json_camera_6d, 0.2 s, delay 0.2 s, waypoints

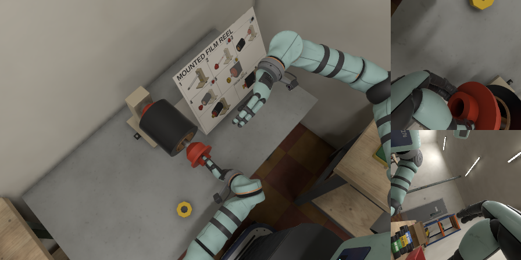R 106 -36 670, -63 67 39, -17 37 -91, 81, tips 13 -13 102, 18 91 103, 3 92 104. L 33 99 940, -70 -65 29, -13 -29 -95, 35, tips 13 -15 104, 18 -62 105, 3 -62 106. Base. Camera 1053, -4 -39 -92
{"right": {"position": [0.106, -0.036, 0.670], "rotation": [0.761, 0.637, 0.122, -0.166, 0.374, -0.913], "gripper": 0.081, "thumb": [0.013, -0.013, 0.102], "index": [0.018, 0.091, 0.103], "middle": [0.003, 0.092, 0.104]}, "left": {"position": [0.033, 0.099, 0.940], "rotation": [-0.702, 0.702, -0.119, -0.128, -0.289, -0.949], "gripper": 0.035, "thumb": [0.013, -0.015, 0.104], "index": [0.018, -0.062, 0.105], "middle": [0.003, -0.062, 0.106]}, "base": [0.000, 0.000, 0.000]}

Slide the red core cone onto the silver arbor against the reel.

{"right": {"position": [0.106, -0.036, 0.670], "rotation": [0.762, 0.636, 0.122, -0.166, 0.374, -0.912], "gripper": 0.081, "thumb": [0.013, -0.012, 0.103], "index": [0.018, 0.092, 0.103], "middle": [0.003, 0.092, 0.104]}, "left": {"position": [0.008, 0.077, 0.950], "rotation": [-0.698, 0.706, -0.121, -0.130, -0.292, -0.948], "gripper": 0.021, "thumb": [0.016, -0.043, 0.095], "index": [0.017, -0.040, 0.099], "middle": [0.004, -0.050, 0.102]}, "base": [0.000, 0.000, 0.000]}
